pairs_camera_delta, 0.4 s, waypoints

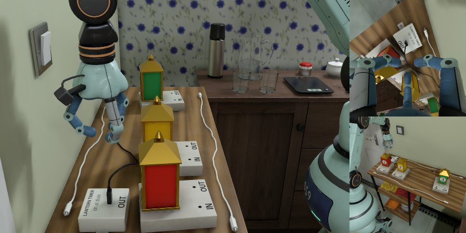R -131 36 689, 0 89 45, -53 -38 75, 31, tips 0 -24 132, 20 12 132, -21 12 132. Base. Camera 493, 1 -92 -40

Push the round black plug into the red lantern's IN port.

position x=+0 y=-1 z=+2 rotation rx=-0.2 ry=+0.0 rz=+0.0 grip=+1 thumb thumb_x=+0 thumb_y=+0 thumb_z=+0 index index_x=+0 index_y=+0 index_z=+0 middle middle_x=+0 middle_y=+0 middle_z=+1 | base forward=-8 left=-46 turn_left=+0.2
